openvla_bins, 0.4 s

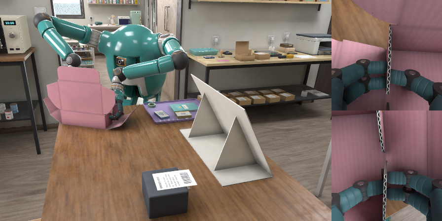R -473 -17 1342, -6 99 13, -97 -9 21, 0, tips 0 -10 128, 12 7 130, -12 5 129. L -264 43 1239, -16 95 -27, -97 -11 20, 0, tips 0 9 128, 12 -6 130, -12 -6 130. Base. Camera 545, 2 -93 -38

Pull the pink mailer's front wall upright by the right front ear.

127 142 128 128 128 128 0 128 128 128 128 128 128 128 128 128 128 128 128 104 125 133 0 128 128 128 128 128 128 128 128 128 128 128 128
